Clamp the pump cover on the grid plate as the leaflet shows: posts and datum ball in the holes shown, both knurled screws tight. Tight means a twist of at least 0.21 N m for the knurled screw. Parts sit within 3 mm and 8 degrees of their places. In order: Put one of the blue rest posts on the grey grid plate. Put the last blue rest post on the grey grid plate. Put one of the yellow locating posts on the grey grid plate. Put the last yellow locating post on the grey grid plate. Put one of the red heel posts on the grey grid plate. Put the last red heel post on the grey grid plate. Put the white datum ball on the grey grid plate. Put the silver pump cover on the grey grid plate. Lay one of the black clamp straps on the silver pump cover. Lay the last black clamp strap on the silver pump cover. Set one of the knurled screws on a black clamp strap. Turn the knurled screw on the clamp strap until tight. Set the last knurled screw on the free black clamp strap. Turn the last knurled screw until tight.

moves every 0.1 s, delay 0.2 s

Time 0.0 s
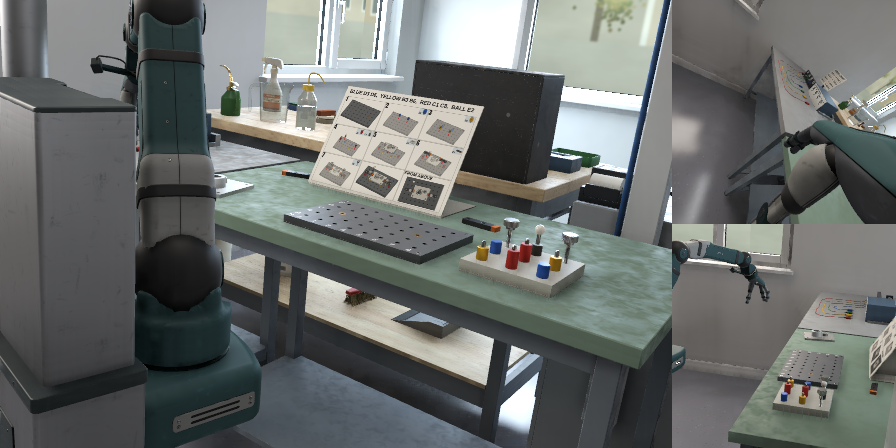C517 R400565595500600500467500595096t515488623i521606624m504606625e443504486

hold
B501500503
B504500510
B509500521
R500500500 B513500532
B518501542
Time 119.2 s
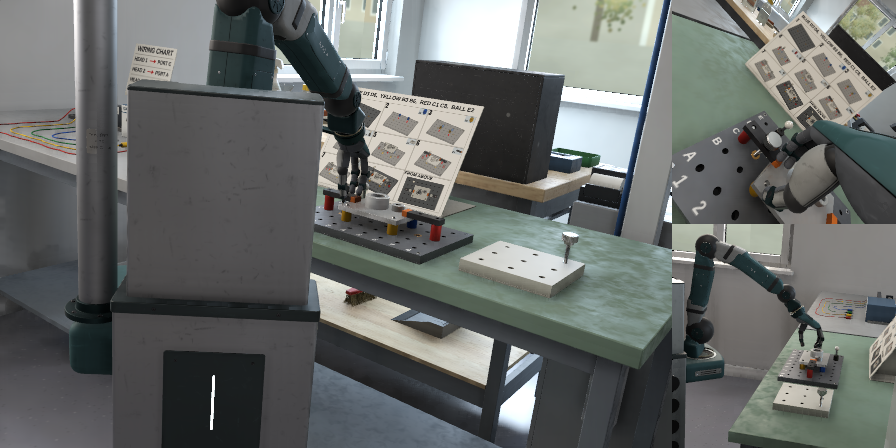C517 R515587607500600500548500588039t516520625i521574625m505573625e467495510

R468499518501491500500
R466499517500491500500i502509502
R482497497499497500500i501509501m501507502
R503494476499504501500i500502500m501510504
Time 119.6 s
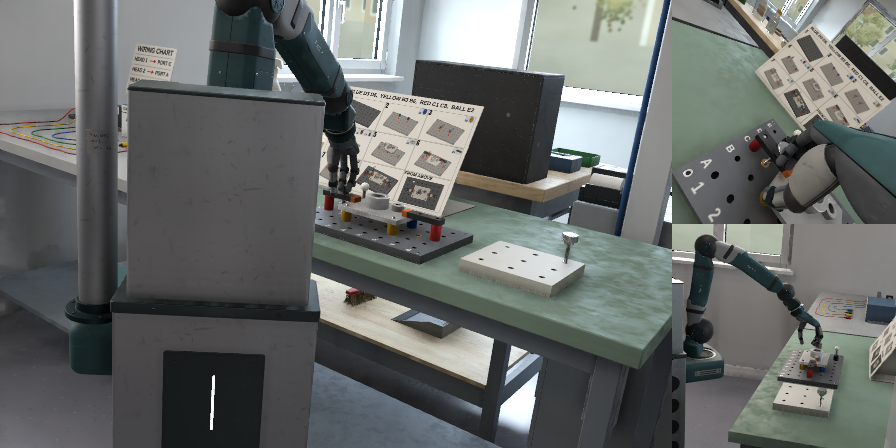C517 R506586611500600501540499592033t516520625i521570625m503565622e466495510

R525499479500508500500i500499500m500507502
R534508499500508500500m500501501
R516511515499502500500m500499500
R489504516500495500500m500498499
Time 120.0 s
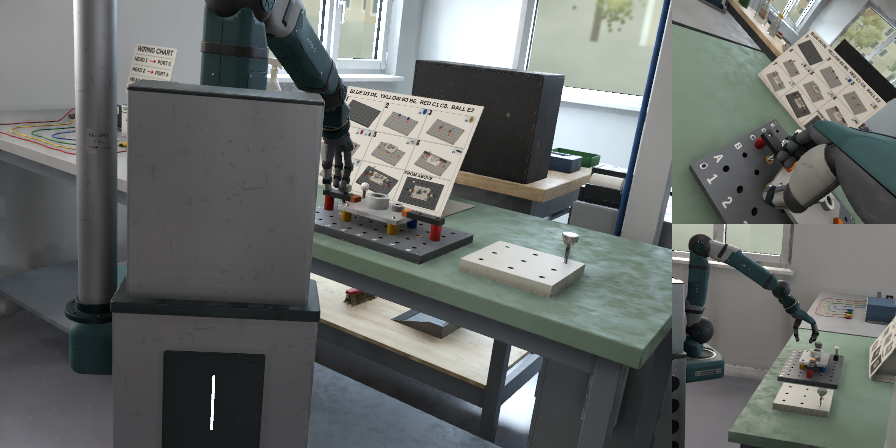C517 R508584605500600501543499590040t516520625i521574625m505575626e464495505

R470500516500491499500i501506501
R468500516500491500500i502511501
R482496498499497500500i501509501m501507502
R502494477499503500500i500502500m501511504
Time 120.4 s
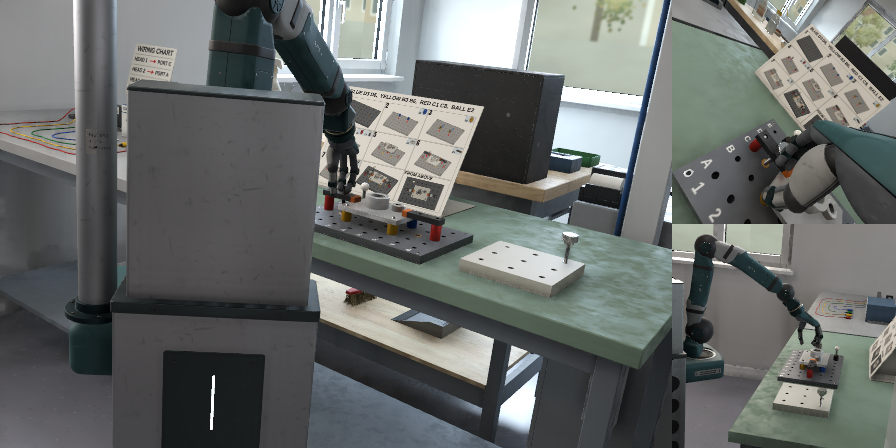C517 R508586610500600500541500591032t516520625i521567625m502567623e466495510

R524498480500508500500i500499500m500507503
R533507499500508500500m500501501
R516510514499502500500m500499500
R490505516499495500500i500499500m500498499
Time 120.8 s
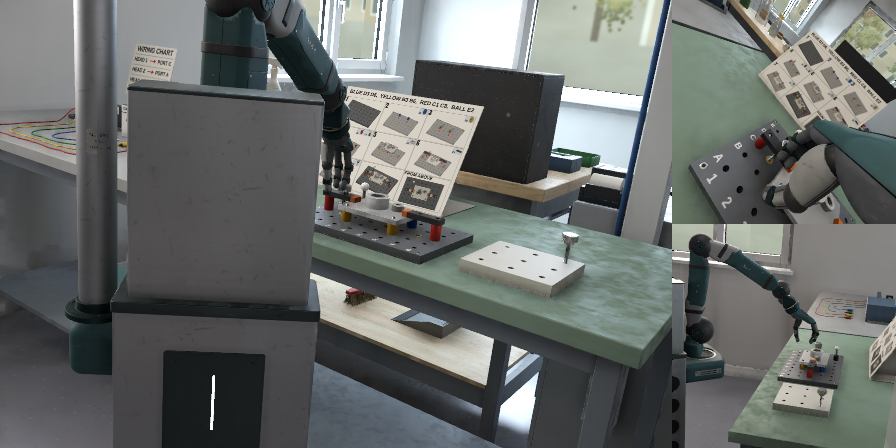C517 R509585606500600501544499590040t516520625i521574626m504576626e466495508

R471501516500491500500
R466500519500489499500i502509502
R473492516499486495500i501511502m502503501
R482487511498482490500i501505501m501509503
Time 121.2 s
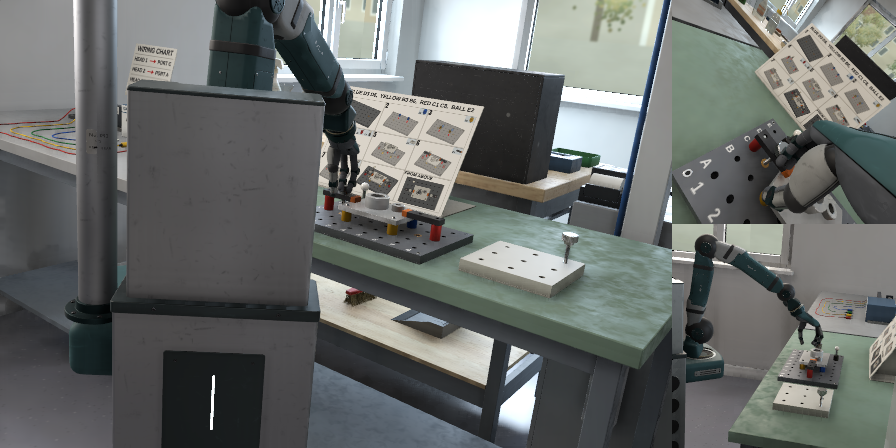C517 R509586610500600500542500591033t516520625i520566624m501570625e467495511

R499486507498480485500i500500499m501505501
R507490507499479482500i500498499m501501500
R511496510498479481500
R513500509498480480500m500499500
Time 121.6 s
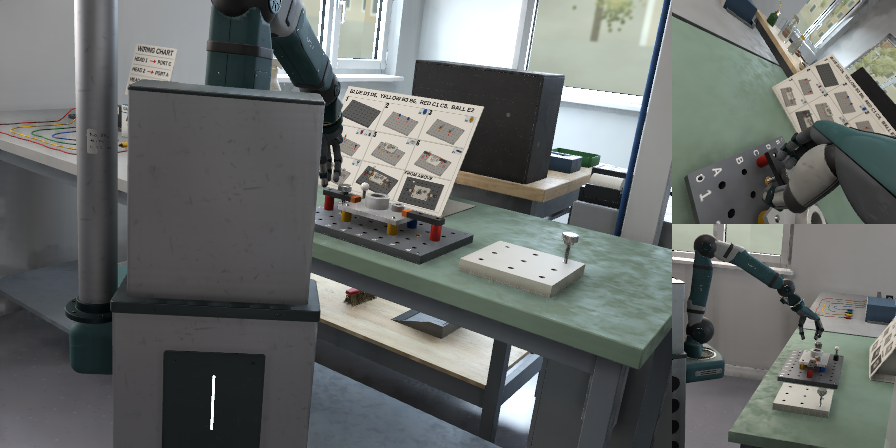C517 R503582614513599500520497598040t516520625i522575626m503574626e466495509

R513503508498480480500
R512507507498482481500
R508511505499488487500
R503514502t499505500i500496500m500495500
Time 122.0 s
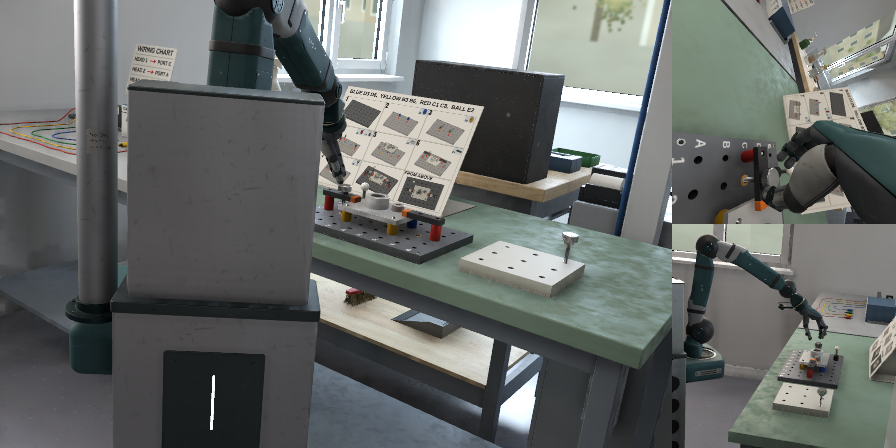C517 R509581618539592506490498599039t516520625i521574625m504574625e467495511

R500513500
R499510500t500505500i500496500m500495500
R500506500t500505500i500496500m500494500
Rt500505500i500496500m500495500
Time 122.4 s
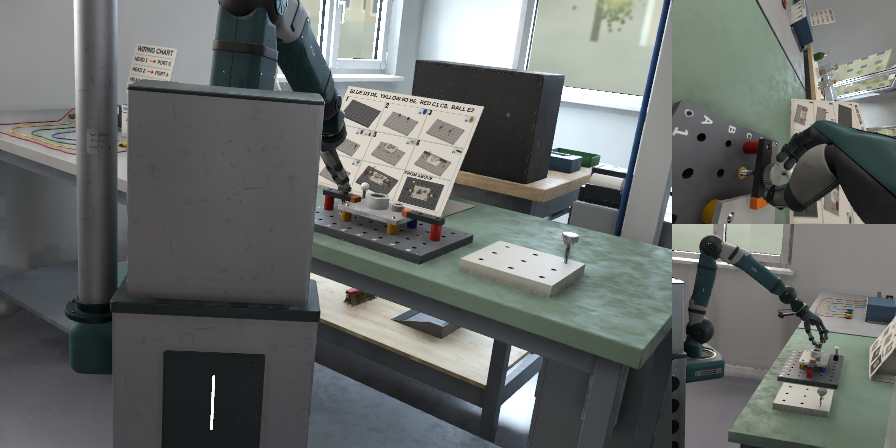C517 R511586619548587510479500598033t515523625i521571625m504570626e468496514

R500501500t500499500i500496500m500494500
Ri500496500m500499499
Ri500496500m500500499
R500500500499501501500t501508498i500498499m500496498
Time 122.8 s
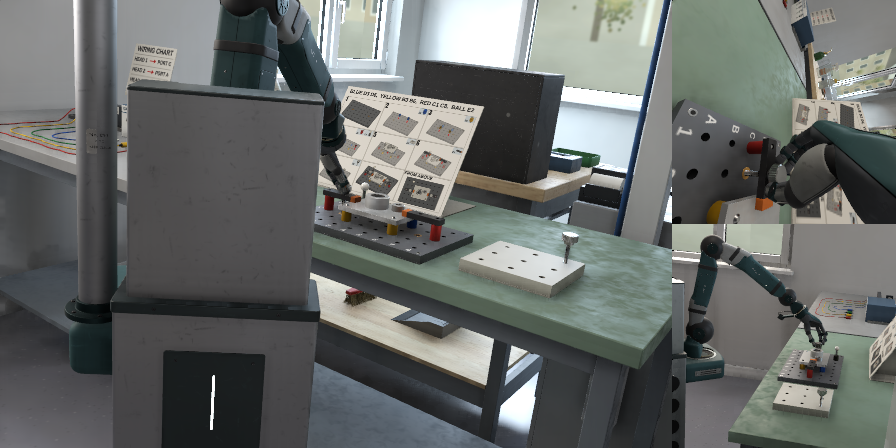C517 R511588620548587510479500598026t515524625i521566625m504565626e468496515

R501499500499507508500t502522494i499489496m500491497
R503498501499515514500t503528491i499485495m500489497
R504498502499519518500i499485495
R504498502500521518500t504528490i499484495m501488496
R505498501501521517500t505532488i499482494m501488495
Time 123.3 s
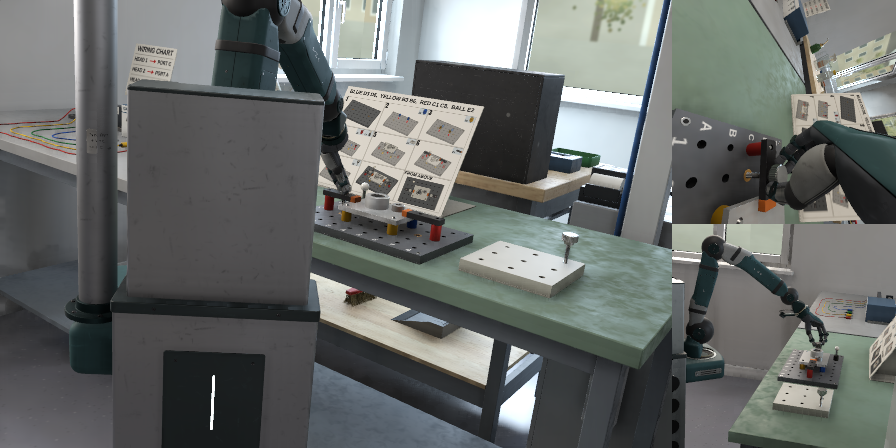C517 R511588619540592505489500599022t514527624i521564625m504565625e469496517

R505497500503522516500t508535485i498481492m501487494
R506498500504522515500
R507498499505523515500i498483493
R507498498506523514500t511535485
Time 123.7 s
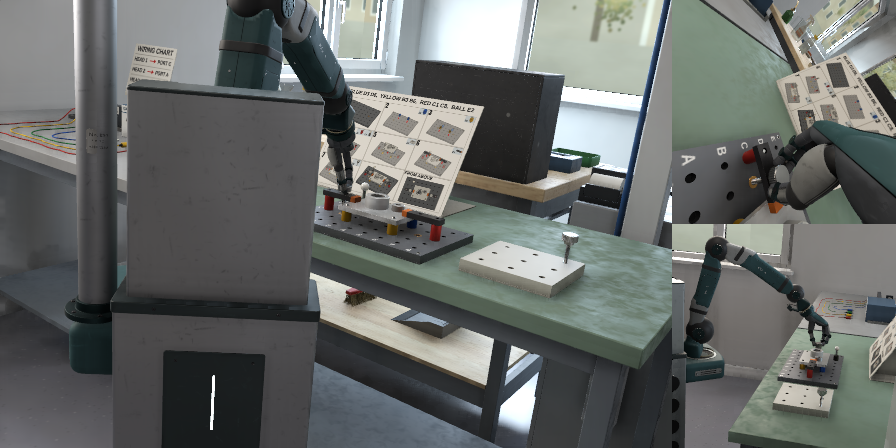C517 R511587620514599497522500598021t510528624i522562625m504564625e470497520

R507498497507523514500
R507499496508523513500
R507499496509521512500
R506499497506514508500t513534486i497481492m501486495
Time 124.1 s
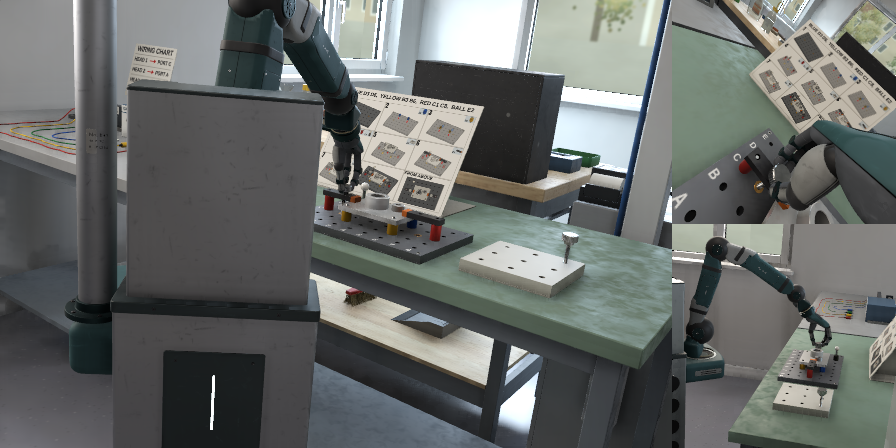C517 R512587620496600502547500588020t510528624i523562625m503564625e471497519

hold
R504499498501502501500
R504499498501501500500t514535485
hold
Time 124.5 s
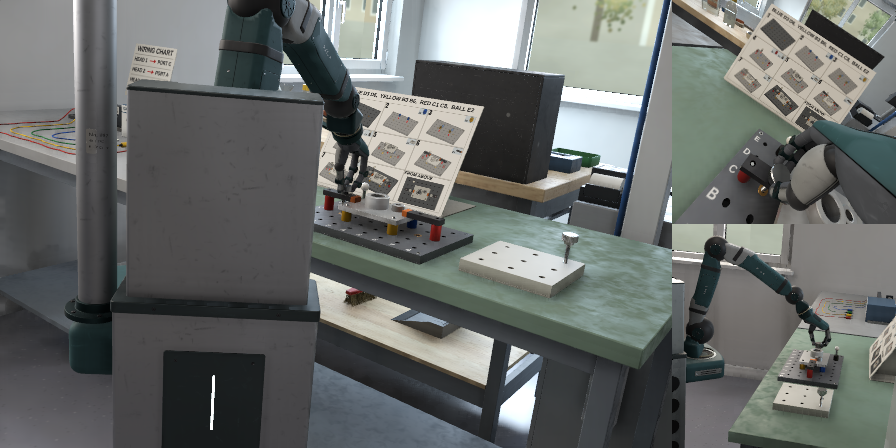C517 R512587620486598511564501577020t510528624i522563625m504564625e470496518

R504499498501502501500
R504499497505509505500t515535485i498480491
R505500495509516508500
R505500495508513507500
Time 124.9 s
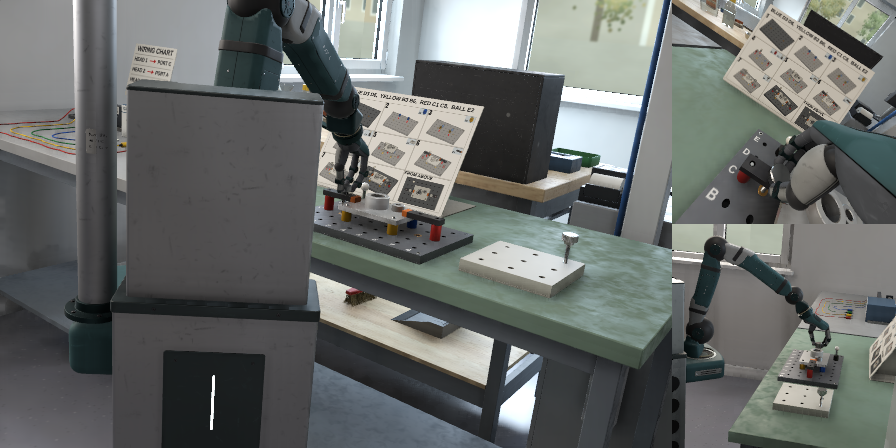C517 R512587620485598512564500577020t510528624i522563625m504564625e470496518

hold
hold
Rt516535485i497479491
R503499498t512527490i497483493m501490496
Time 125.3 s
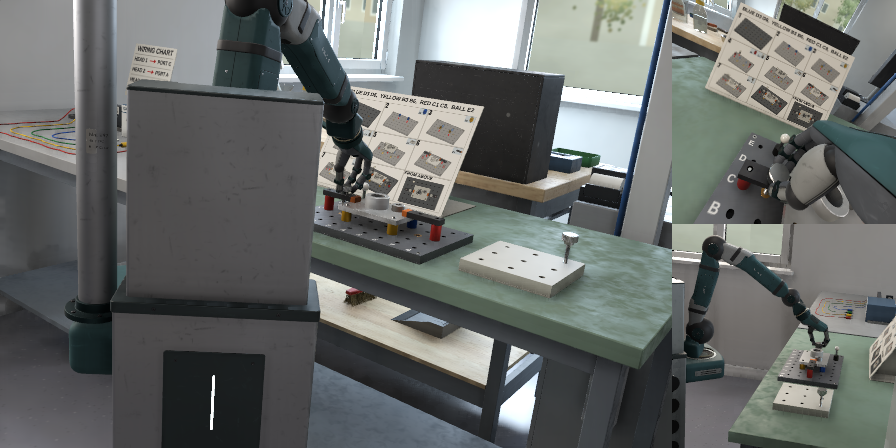C517 R513587619480595523575500567020t511529624i523563625m504564625e470496516

R503498498t504509498i499494498m500497499
Rt499499500i500501500m500501500
Rt500497500i500503500m500503500
R502498499t500496500i500504500m500505500
Rt502491500i499510500m500509500
R501498499t503492500i498508500
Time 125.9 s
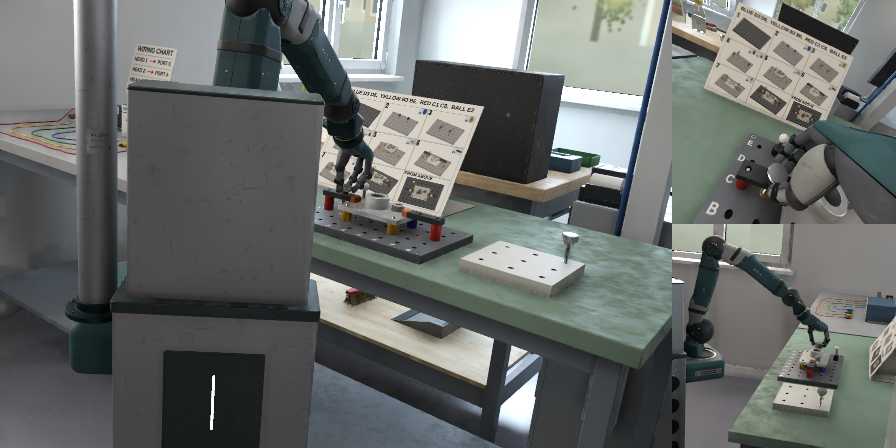C517 R513587619480595523575500566026t511525624i523566625m504565625e470496516

R503490497500501500500t503496500i498505500
R508481495t502500500i499500500
R521477487499503499500m501501500
R536479478497506498500
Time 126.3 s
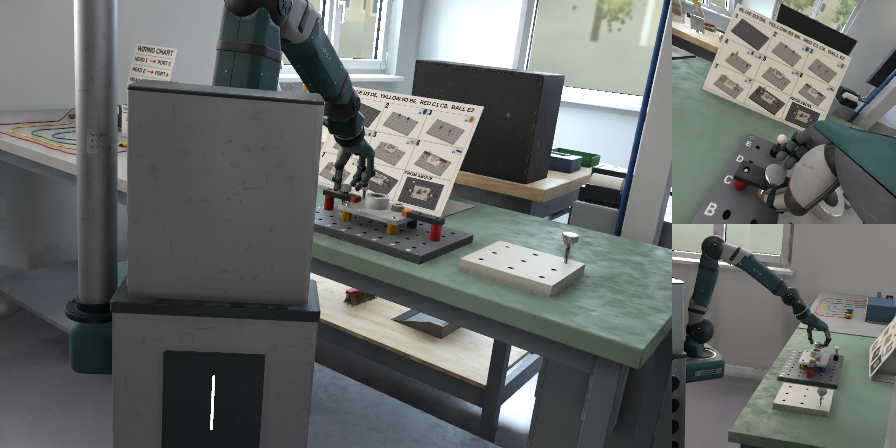C517 R514585619480595523576500566041t514518624i522575625m503573625e469496515

R545486472497507497500t501505500i499497500m500499500
R549494470497508497500t501503500m500497500
R551500469496508497500t501505500i500496500m500498500
R552501468496508497500t500499500i500499500m500501500
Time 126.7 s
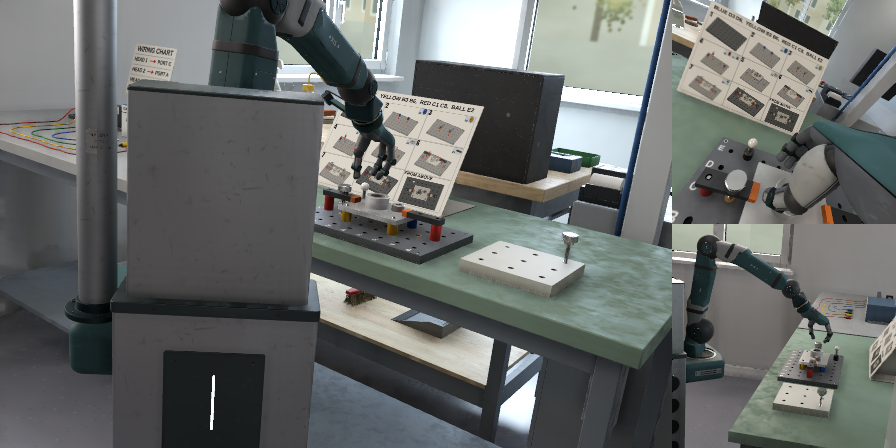C517 R529577610485596522581499559037t515521624i521572625m504573625e469495511

R552501468496507497500t500499500m500499500
R552501467496507497500t500499500i500501500m500499500
R552502467496507497500
R552502467496507497500
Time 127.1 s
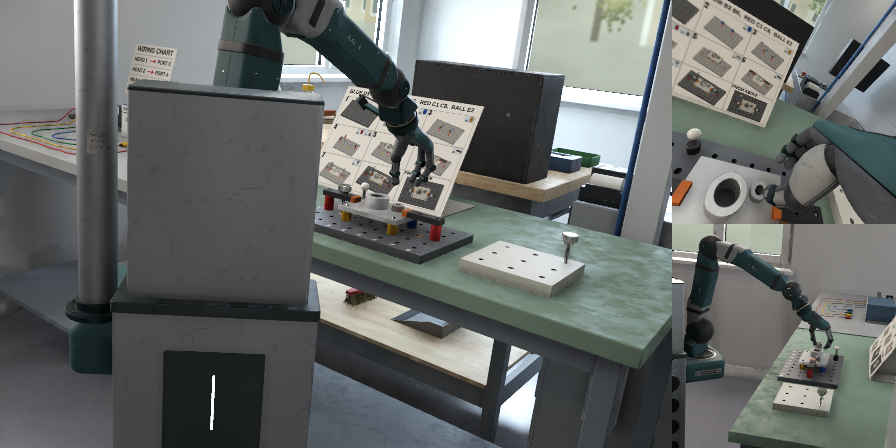C517 R549577599491598518587499550035t515522624i521571625m504572625e473496514

R552502467496506498500
R552501467496506498500
R552501467496506498500
R552501467496505498500
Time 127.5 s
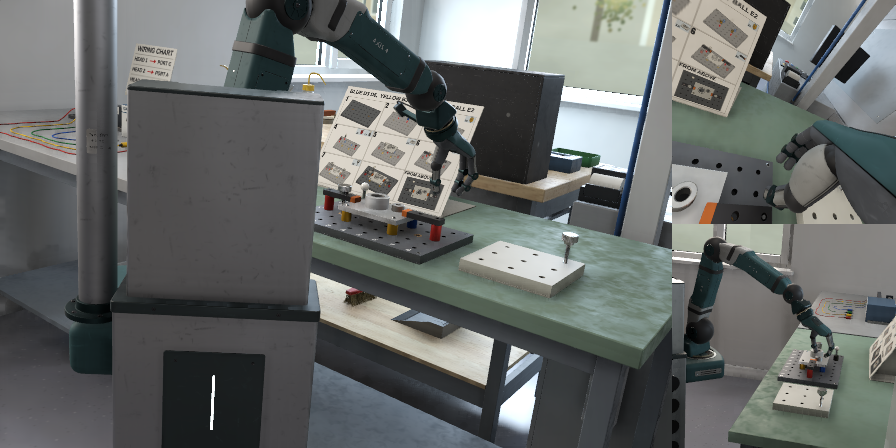C517 R570577587495599514591499542034t515522624i521571625m504571625e481498517

R552502467495504498500
R552502467495504498500
R551502467496504499500
R551501468496504499500
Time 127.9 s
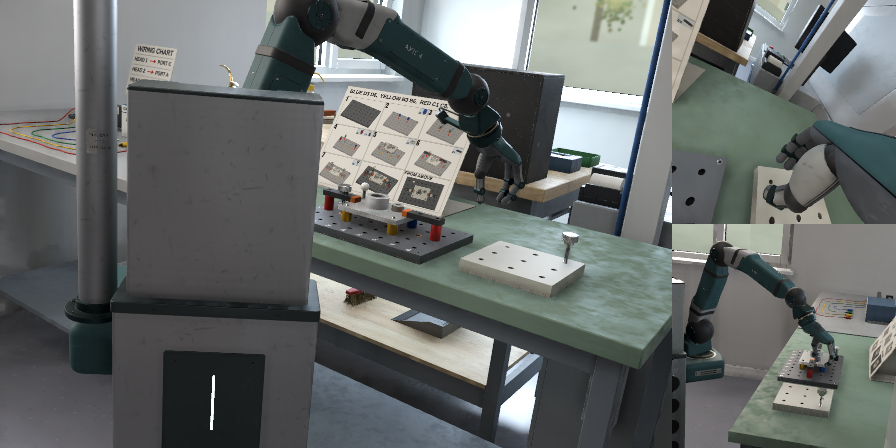C517 R591578575498600508593499536034t515522624i521571625m504571625e492501519

R550503468496503499500
R547506470496502498500
R536509476497501498500
R524511484498501499500
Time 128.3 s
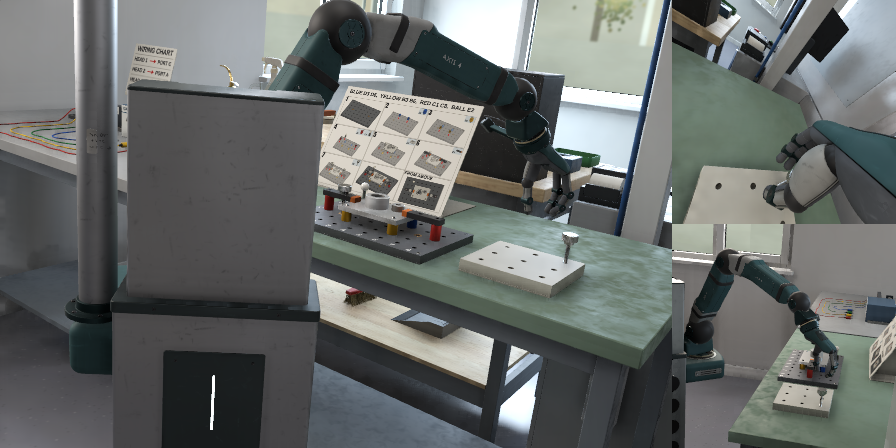C517 R611579564499600502595501531034t515522624i521571625m504571625e506508520

R511508492
hold
hold
hold
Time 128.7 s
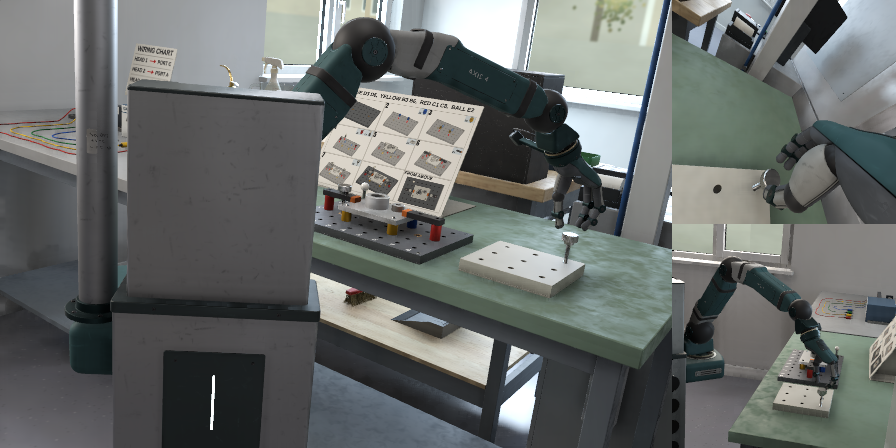C517 R620582559499600500595501530034t515522624i521571625m504571625e511511520

R501505499
R500510500t500504500i500495500m500496500
R500513500
R500511500t500504500i500495500m500496500
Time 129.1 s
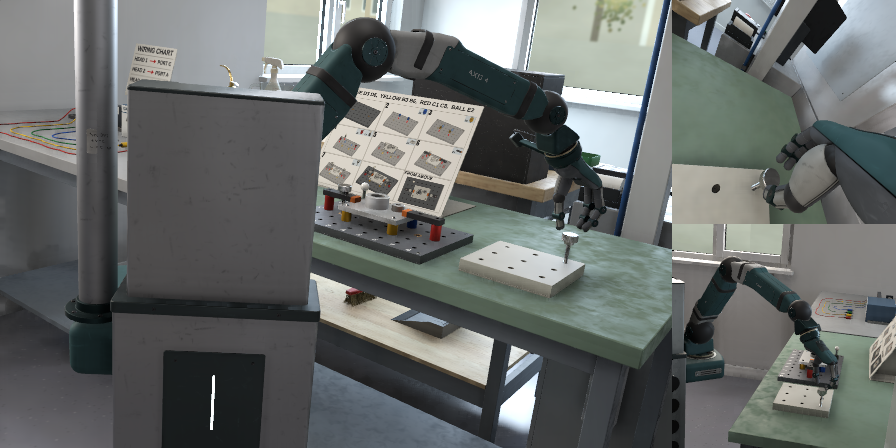C517 R620583558500600500595500530034t515522624i521571625m504571625e511511520

R500508500t500504500i500494500m500496500
R500505500t500504500i500494500m500496500
Rt500499500i500499500m500501500
Rt500506499i500497499m500500499
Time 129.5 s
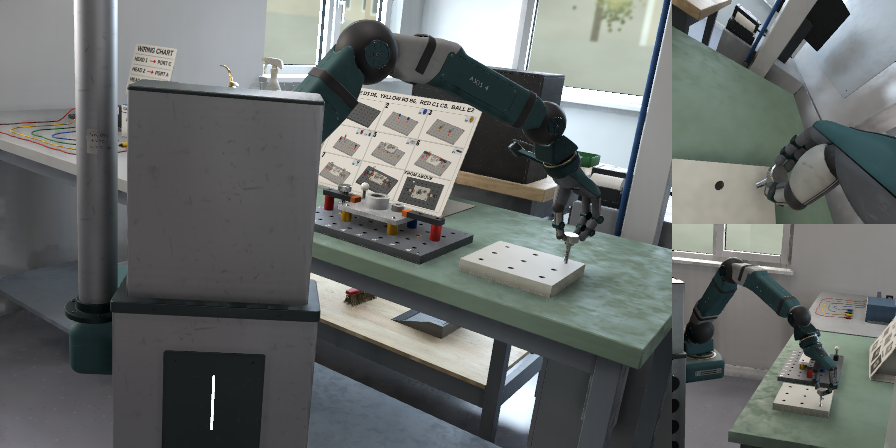C517 R620587558500600500595500530025t515526624i521566626m504567625e512511520

Rt501512497i500494498m500498499
Rt501517496i499490497m500495499
R500497500t501515496m500495499
R500493500t501515496i499489496m500494498
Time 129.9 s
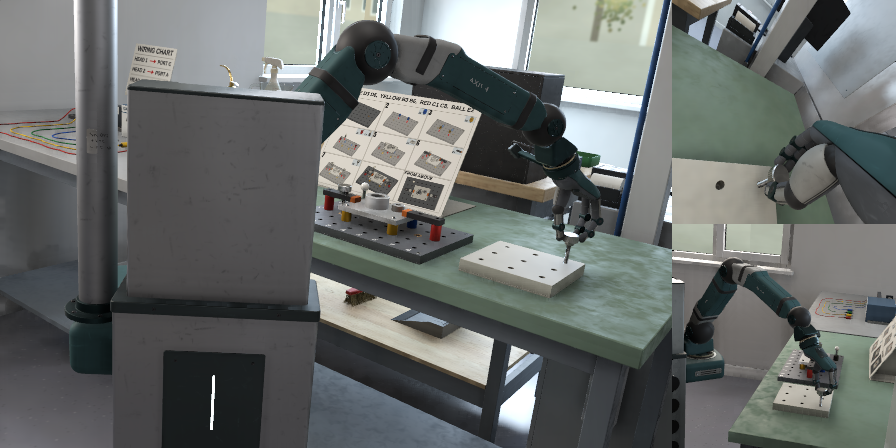C517 R620588558500600500595500530023t515527624i521564626m504566625e512512520

R500484500
R498476501
R489473505500498500500
R478474510500497500500
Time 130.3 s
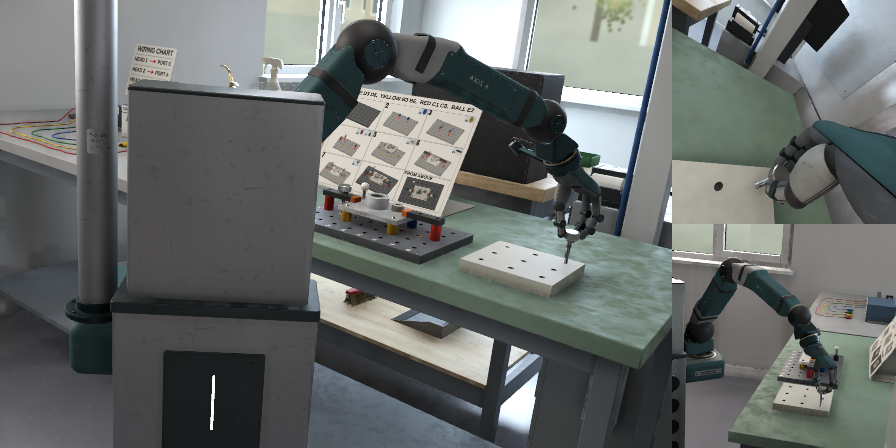C517 R620584558500600500595500530022t515528624i521563625m504566625e511511520

R466479517500495500500
R457483521500494500500
R453487524500493500500
R451489525500493501500
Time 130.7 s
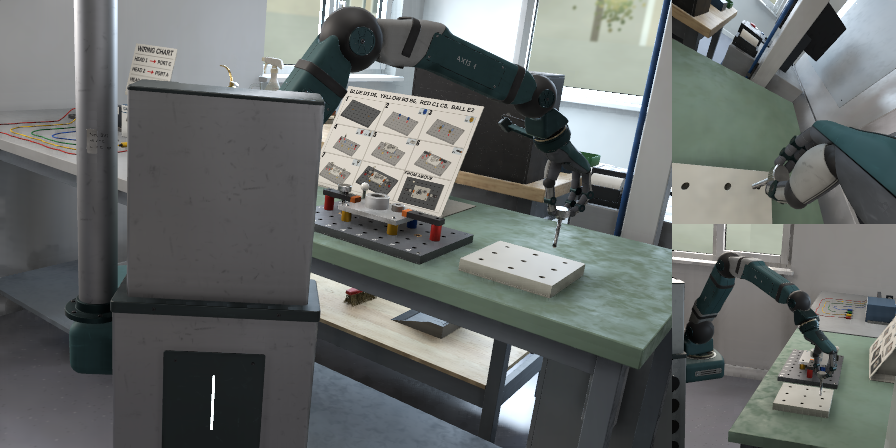C517 R610574563500600500594500535022t515528624i521563625m504566625e500504519

R451492525500492501500
R451493525500491501500
R451493526500491500500
R451494526500491501500
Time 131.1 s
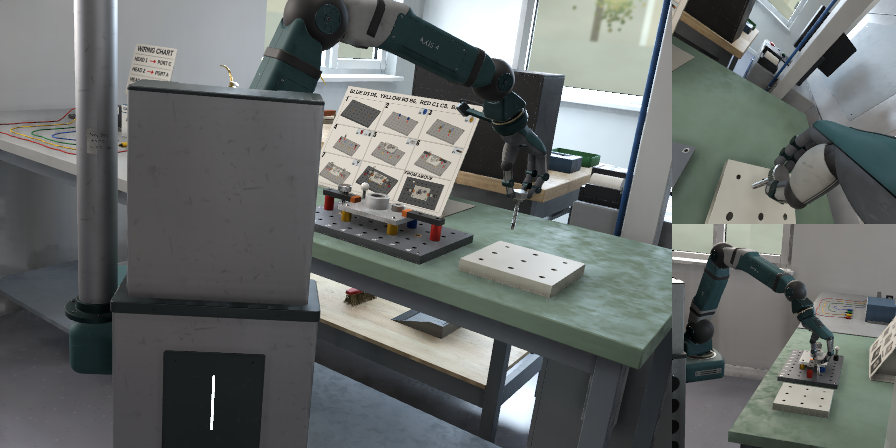C517 R590570571501600500590500544022t515528624i521563625m504565625e486499517

R450494526500490501500
R450495526500490501500
R451498526500490501500
R454501525500490501500
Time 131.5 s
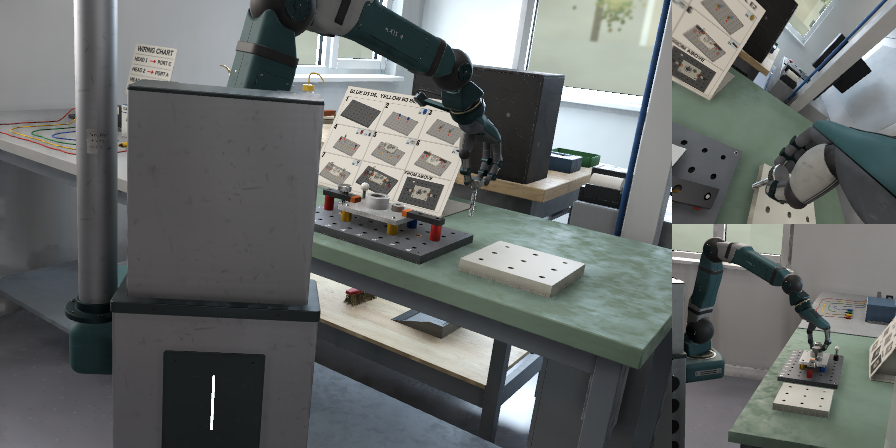C517 R570568580501600500583500556022t515528624i521563625m504565625e475496513

R464505520500492501500
R476508514500495500500
R488507508
R495503504500499501500
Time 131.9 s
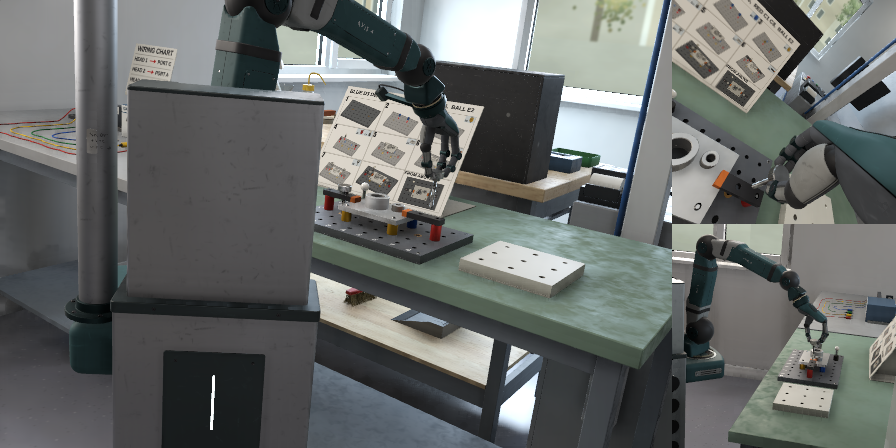C517 R554569588500600500575500566022t515528624i521563625m504565625e469495510

hold
hold
hold
hold
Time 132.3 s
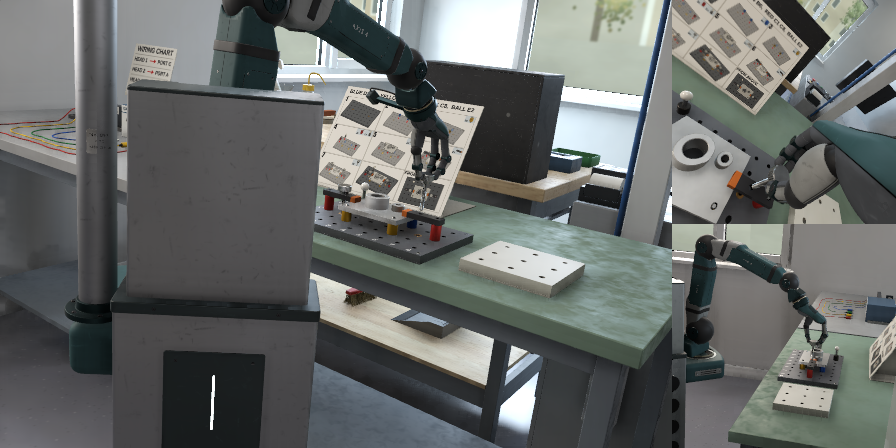C517 R552570589500600500574500567022t515528624i521563625m504565625e469495510

R499501502498496499500
R499503503496493498500
R499503502
R500504501
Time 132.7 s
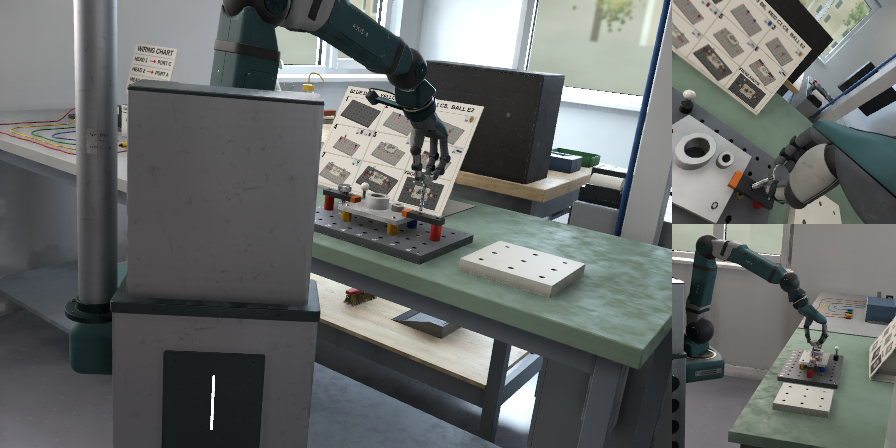C517 R552571590501600497571501570022t515528624i521563625m504565625e470495510

R500505500
R500507500
hold
hold
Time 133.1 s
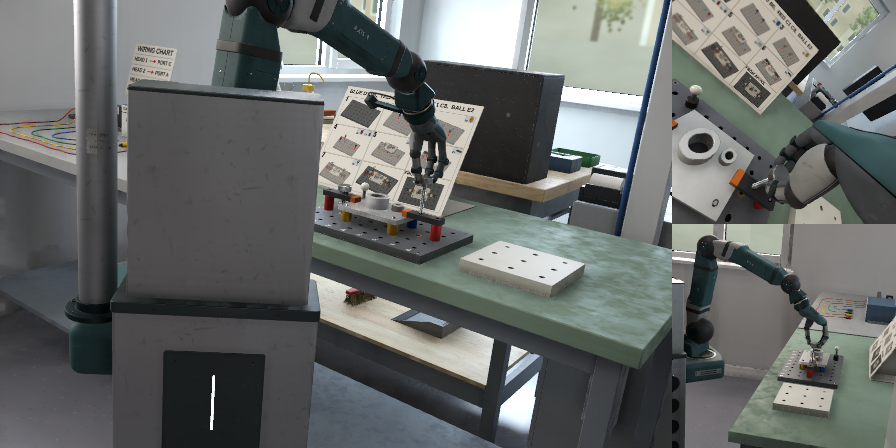C517 R552573590502600496570502571022t515528624i521563625m504565625e470496511

hold
R500507500
R500516500
R500523500
R500524500
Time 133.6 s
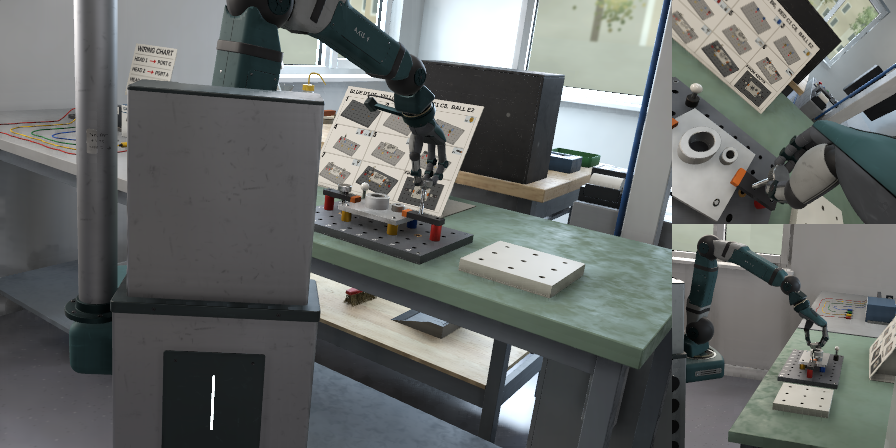C517 R552575590502600496570501571022t515528624i521563625m504565625e471496512

R500521499
R500515500
R500509500
R500504500
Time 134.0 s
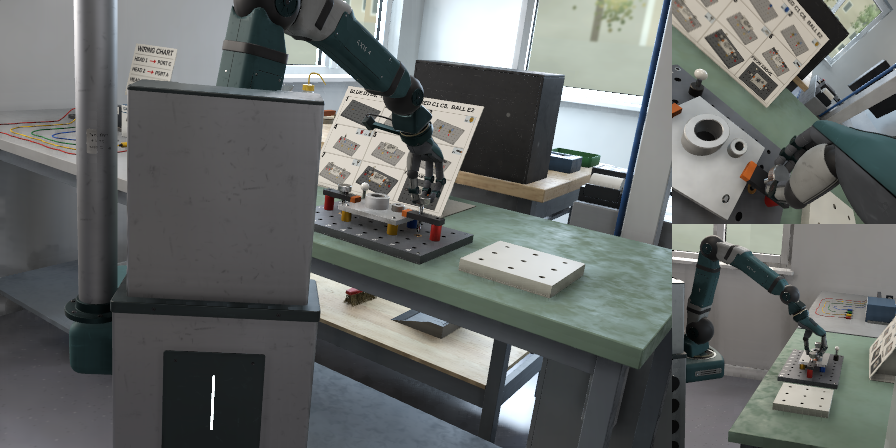C517 R552584590502600496570502571022t515528624i521563625m504565625e474496514

R500501500
Rt501516496i500491498
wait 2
Rt500508498i499495498m500497499
Rt500500499i499500500m500499500
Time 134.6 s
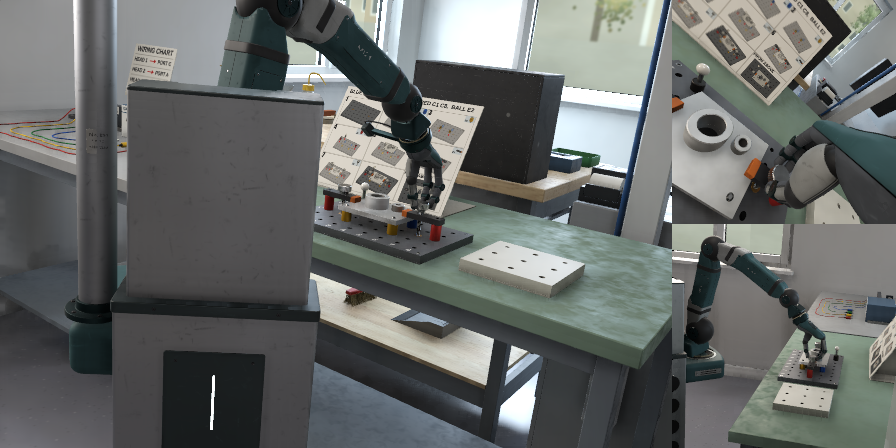C517 R551586590502600496570501571022t515527624i521563625m503565625e474496514

Rt500498500i500502500m500502500
Rt500496500i500504500m500504500
Rt500494500i500509500m500508500
Rt500494500i500509500m500507500
Rt500497500i500506500
R500499500
